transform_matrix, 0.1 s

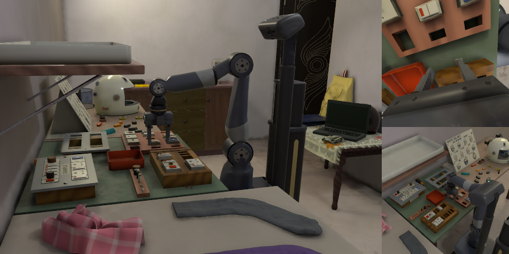R 395 -36 51, 0 1 -100, -100 -2 0, 62. Base. Camera 614 1330 462, -24 -94 -25, -97 25 1
matrix: 0.022 -1.000 0.000 0.395 -1.000 -0.022 0.007 -0.036 -0.007 0.000 -1.000 0.051; gripper: 0.062
base: 0.000 0.000 0.000

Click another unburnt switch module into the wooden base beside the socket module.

matrix: 0.020 -1.000 -0.001 0.396 -1.000 -0.020 -0.002 -0.091 0.002 0.001 -1.000 0.045
